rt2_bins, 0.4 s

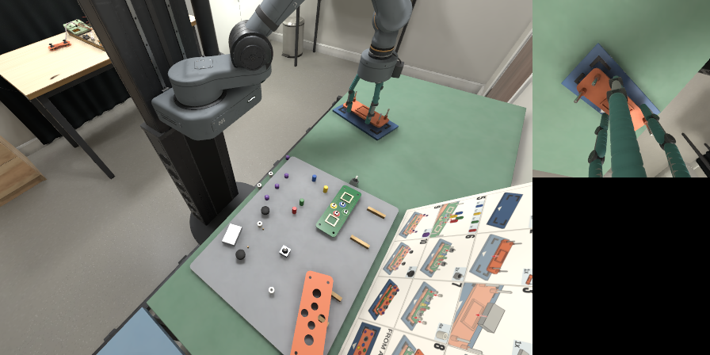R 421 391 39, 1 2 -100, -30 -96 -3, 81. Base. Camera 605 -362 572, -41 47 -78, 79 61 -5

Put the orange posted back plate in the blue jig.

0 129 124 122 128 128 128 114 128 128 128
